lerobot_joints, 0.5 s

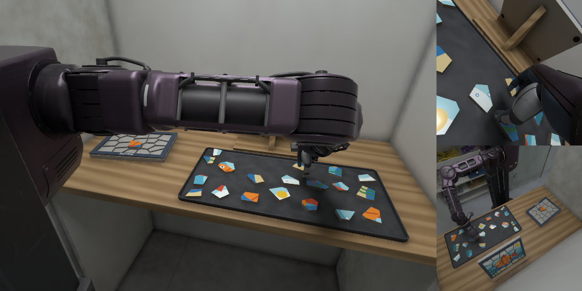R joints 77 106 -109 82 133 -27 -50, 304 -588 878, 3 1 -100, 100 -5 3, 26, tips 12 12 104, 13 66 105, 5 37 63, -8 34 55, -18 33 50. Torso joints 668. Base. Camera -299 -332 1307, 87 -1 -50, -1 -100 0
{"j1.pos": 76.8, "j2.pos": 105.7, "j3.pos": -108.8, "j4.pos": 82.0, "j5.pos": 132.7, "j6.pos": -27.4, "j7.pos": -49.6, "grip.pos": 33, "thumb_x.pos": 12.4, "thumb_y.pos": 12.4, "thumb_z.pos": 104.1, "index_x.pos": 12.9, "index_y.pos": 65.9, "index_z.pos": 105.2, "middle_x.pos": 5.1, "middle_y.pos": 36.7, "middle_z.pos": 62.8, "ring_x.pos": -8.1, "ring_y.pos": 33.8, "ring_z.pos": 55.5, "little_x.pos": -17.9, "little_y.pos": 32.9, "little_z.pos": 50.2, "t1.pos": 668.4, "forward.pos": 0.0, "left.pos": 0.0, "turn_left.pos": 0.0}

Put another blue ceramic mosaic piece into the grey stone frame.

{"j1.pos": 83.6, "j2.pos": 102.7, "j3.pos": -120.2, "j4.pos": 70.8, "j5.pos": 143.9, "j6.pos": -26.0, "j7.pos": -57.0, "grip.pos": 32, "thumb_x.pos": 12.2, "thumb_y.pos": 12.2, "thumb_z.pos": 104.4, "index_x.pos": 13.0, "index_y.pos": 66.1, "index_z.pos": 105.3, "middle_x.pos": 5.4, "middle_y.pos": 36.7, "middle_z.pos": 62.5, "ring_x.pos": -8.9, "ring_y.pos": 33.3, "ring_z.pos": 55.0, "little_x.pos": -17.7, "little_y.pos": 32.9, "little_z.pos": 50.3, "t1.pos": 668.4, "forward.pos": -0.1, "left.pos": 0.1, "turn_left.pos": 0.0}
